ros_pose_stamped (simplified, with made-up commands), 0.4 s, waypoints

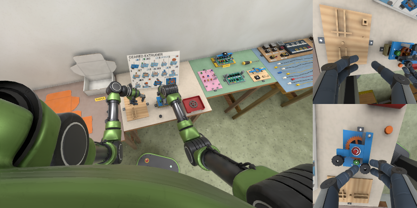R 550 68 117, -2 -2 -100, -78 -62 2, 24, tips 0 -23 145, 12 19 146, -12 19 146. L 492 232 137, 11 -22 -97, 43 -87 24, 29, tips 0 24 145, 12 -23 146, -12 -23 146. Base. Head 13 63. Camera 95 15 961, 44 10 -89, 22 -98 0
right_pose: {position: {x: 0.5497, y: 0.0682, z: 0.1169}, orientation: {x: 0.901, y: -0.433, z: -0.004, w: 0.011}}
right_gripper: {position: 0.0245}
right_thumb: {thumb_x: 0.0000, thumb_y: -0.0226, thumb_z: 0.1452}
right_index: {index_x: 0.0115, index_y: 0.0188, index_z: 0.1456}
right_middle: {middle_x: -0.0115, middle_y: 0.0192, middle_z: 0.1461}
left_pose: {position: {x: 0.4921, y: 0.2317, z: 0.1370}, orientation: {x: 0.967, y: 0.225, z: 0.028, w: 0.118}}
left_gripper: {position: 0.0294}
left_thumb: {thumb_x: 0.0000, thumb_y: 0.0237, thumb_z: 0.1455}
left_index: {index_x: 0.0115, index_y: -0.0229, index_z: 0.1465}
left_middle: {middle_x: -0.0115, middle_y: -0.0226, middle_z: 0.1465}
base: {forward: 0.0000, left: 0.0000, turn_left: 0.000}
head: {pan: 0.223, tilt: 1.104}

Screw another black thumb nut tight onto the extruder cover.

right_pose: {position: {x: 0.5478, y: 0.0687, z: 0.1164}, orientation: {x: 0.975, y: -0.222, z: -0.005, w: 0.016}}
right_gripper: {position: 0.0270}
right_thumb: {thumb_x: 0.0000, thumb_y: -0.0221, thumb_z: 0.1451}
right_index: {index_x: 0.0115, index_y: 0.0218, index_z: 0.1466}
right_middle: {middle_x: -0.0115, middle_y: 0.0209, middle_z: 0.1461}
left_pose: {position: {x: 0.4920, y: 0.2318, z: 0.1369}, orientation: {x: 0.967, y: 0.225, z: 0.028, w: 0.118}}
left_gripper: {position: 0.0289}
left_thumb: {thumb_x: 0.0000, thumb_y: 0.0236, thumb_z: 0.1455}
left_index: {index_x: 0.0115, index_y: -0.0228, index_z: 0.1465}
left_middle: {middle_x: -0.0115, middle_y: -0.0227, middle_z: 0.1464}
base: {forward: -0.0001, left: 0.0000, turn_left: 0.000}
